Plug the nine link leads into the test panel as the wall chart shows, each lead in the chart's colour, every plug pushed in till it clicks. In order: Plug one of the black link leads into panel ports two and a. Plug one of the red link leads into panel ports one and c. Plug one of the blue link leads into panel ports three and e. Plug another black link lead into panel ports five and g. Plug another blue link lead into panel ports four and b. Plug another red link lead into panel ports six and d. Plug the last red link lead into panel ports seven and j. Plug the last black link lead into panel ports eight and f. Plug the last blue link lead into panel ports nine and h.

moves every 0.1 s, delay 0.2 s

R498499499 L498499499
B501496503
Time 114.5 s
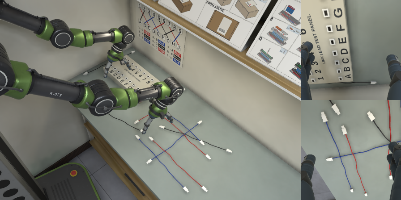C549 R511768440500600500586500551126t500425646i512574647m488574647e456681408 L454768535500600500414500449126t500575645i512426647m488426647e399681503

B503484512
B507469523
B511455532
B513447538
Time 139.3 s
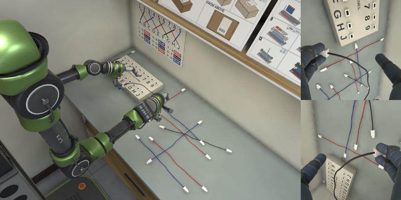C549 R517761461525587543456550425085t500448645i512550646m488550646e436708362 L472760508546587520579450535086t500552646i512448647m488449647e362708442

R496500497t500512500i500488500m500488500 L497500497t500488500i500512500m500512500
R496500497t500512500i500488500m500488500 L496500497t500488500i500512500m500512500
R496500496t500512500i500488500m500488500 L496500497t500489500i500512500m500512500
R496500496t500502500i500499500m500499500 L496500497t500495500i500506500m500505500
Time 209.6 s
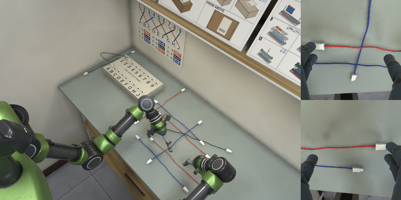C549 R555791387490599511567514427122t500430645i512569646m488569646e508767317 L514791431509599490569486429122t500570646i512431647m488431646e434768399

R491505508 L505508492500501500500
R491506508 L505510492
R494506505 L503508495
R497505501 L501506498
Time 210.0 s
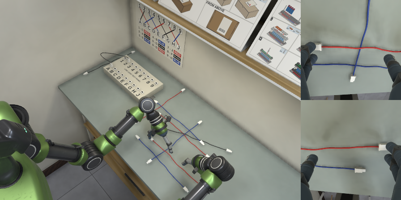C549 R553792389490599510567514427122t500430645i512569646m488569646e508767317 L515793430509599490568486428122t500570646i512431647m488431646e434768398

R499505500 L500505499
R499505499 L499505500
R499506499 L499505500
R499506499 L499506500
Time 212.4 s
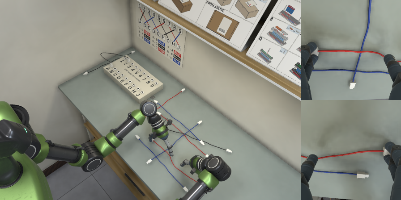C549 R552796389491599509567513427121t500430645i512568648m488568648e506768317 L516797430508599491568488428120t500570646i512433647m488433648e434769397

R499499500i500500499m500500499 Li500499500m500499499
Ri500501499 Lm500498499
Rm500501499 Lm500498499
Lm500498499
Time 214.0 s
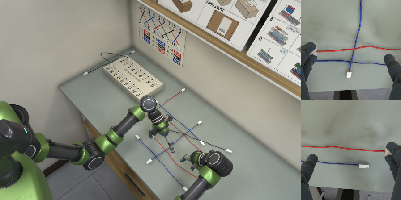C549 R552788390491599510567513427123t500430645i512570647m488570647e508766319 L517788429509599490568486428122t500570646i512431646m488431646e435767398

R501478503505510494500 L501478502504491493500i500501501
R504468507507519493500i500499500 L503467506505483491500
R506465510508525494500 L505464509504477490500
R508467513508530496500 L506466513501472490500
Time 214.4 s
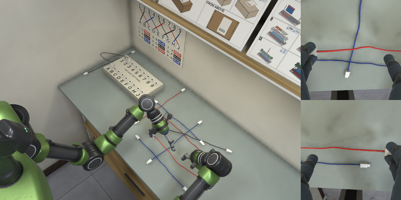C549 R552784391495599513563513423123t500430645i512570647m488570647e507767319 L517785430514599493572485432123t500570646i512430646m488431646e435767398

R509472513509532499500m500499500 L506471515499471490500
R509477512510532501500 L504476517496470490500i500501500
R508480510511532503500 L502480518495470490500m500500501
R508482508513531504500i500500499m500500499 L499483518494470490500
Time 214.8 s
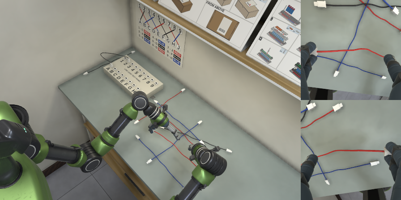C549 R555774395505597522535519408122t500430645i512569647m488569647e505768318 L520774434525597500587477456122t500570646i512431647m488431646e432769397

R507483507514530505500 L498484518493471489500
R506483505516529506500 L496484518493472487500
R505481504517528506500m500501500 L494483518493473486500
R503481503516524505500 L493482516494476486500m500500499
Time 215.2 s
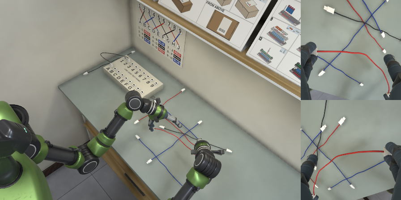C549 R558768398509594533501533406121t500430645i512568646m488568646e502770316 L520768440536593504593465488122t500570646i512431647m488431647e429771395

R501481502514518503500 L493482512496481488500
R499486501510511501500 L495486507498488492500m500500499
hold
Ri500500501 L499497501500498498500
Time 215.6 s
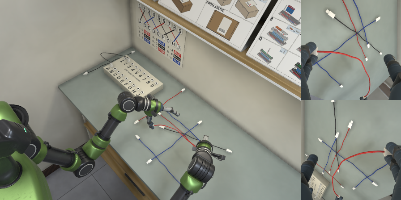C549 R559762400514588546475548416122t500430645i512569646m488569646e497773313 L518763445548588509586452515122t500570646i512432647m488431647e424774393

Li500500499
Ri500500501
hold
Li500499500
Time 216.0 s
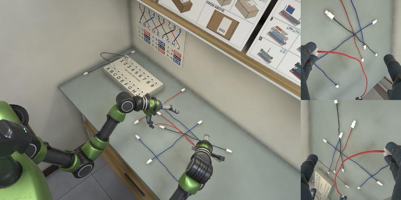C549 R559761400516586548472550418122t500430645i512569647m488569646e496774312 L518762446550586510584450518122t500570646i512432647m488431646e423774392

hold
Rt500508500i500493500m500492500 L498499499t500493500i500501500m500501500
R499499498t500512500i500489500m500488500 L497500499t500488500
R499499497t500512500i500489500m500488500 L496500499t500488500i500501500
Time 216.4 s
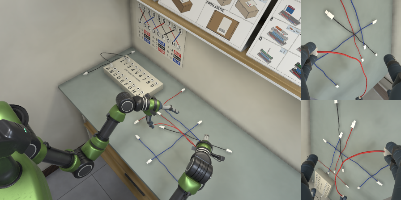C549 R559761400516586548473550418122t500430645i512569647m488569646e496774312 L518761446550586510584449518122t500570646i512431646m488431646e423774392

R498499497t500512500i500490499m500488500 L496500498t500489499
R497500497t500512500i500490499m500488500 L496500498t500489499
R497500497t500512500i500489500m500488500 L496500497t500488500
R496500497t500512500i500488500m500488500 Lt500487500
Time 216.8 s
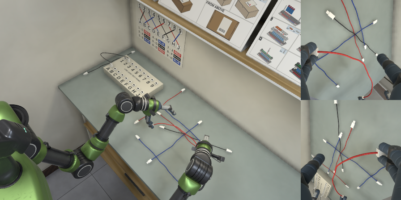C549 R559761400516586548473550418093t500445646i512555647m488555647e496774311 L517762446550586510584449518106t500555645i512432646m488432646e423774392

R497500497t500512500i500488500m500488500 L497500497t500487500
R497500497t500512500i500488500m500488500 L497500497t500488500
R497500497t500512500i500488500m500488500 L496500497t500488500
R496500497t500512500i500488500m500488500 L496500497t500488500
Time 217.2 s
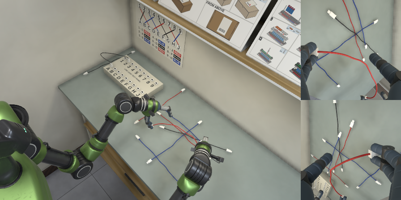C549 R558761399516586548473550418065t500459646i512541647m488541647e495775311 L516762445550586510584449518091t500540645i512432646m488432646e422775391

R496500497t500505500i500490500m500490500 L497499497t500495499i500507502m500507502
R496500497t500505500i500495500m500495500 L497499497t500487496i500518503m500518503
R497500497 L497499497t500477490i500528503m500528503
R497500497t500510498i500494499m500494499 L496500497t500474489i500529502m500529502
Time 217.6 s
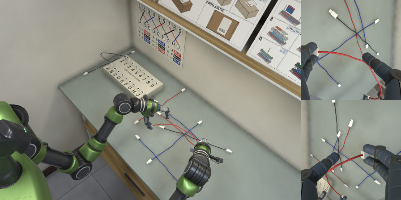C549 R557761398516586548473550418041t500470646i512529647m488529647e495775310 L516762444550586510584449518077t500529645i512435647m488435647e421775391

R497499497t500515495i500489497m500489497 L496500497t500479491i500523499m500523499
R497499497t500499500i500498500m500499500 L496500497t500483494i500522495m500522495
R497499497i500502501 L497500497t500480495i500525491m500525491
R497500497i500506502 L497500497t500528512i500508498m500508498
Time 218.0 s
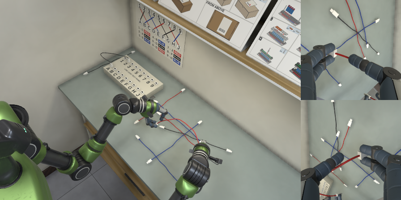C549 R557761397516586548473550418023t500481643i512522645m488522645e494775310 L515762444550586510584449518020t500503634i512466649m488465649e421776390

Ri500504501m500504501 L498500498t500538514i500503500m500503500
Lt500544511
Ri500502500 Lt500526503i500498501m500500501
Lt500501500i500498501m500500501
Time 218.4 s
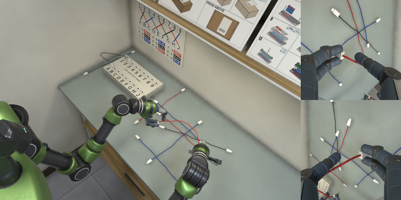C549 R556761397516586548473550418036t500473645i512526647m488527647e493776309 L514762443550586510584449518030t500523646i512477646m488476646e420776390

Lt500490499m500500501
Lt500488498i500498500
Ri500499500
R499498499m500499500 Lt500497499
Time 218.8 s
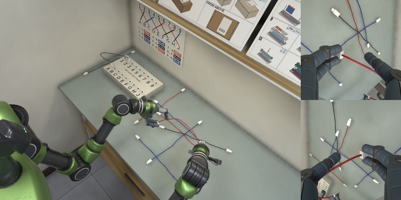C549 R556761397516586548473550418037t500473645i512528647m488528647e493776309 L514762443550586510584449518039t500531647i512476647m488475647e420776390

R495490503502499498500 L500495499500500499500m500500499
R489479508504497496500 L502489499501500498500i500498500
R480470514508491492500i500499500 L501483503503500496500
R471467517512484487500m500499500 L498481508504499494500
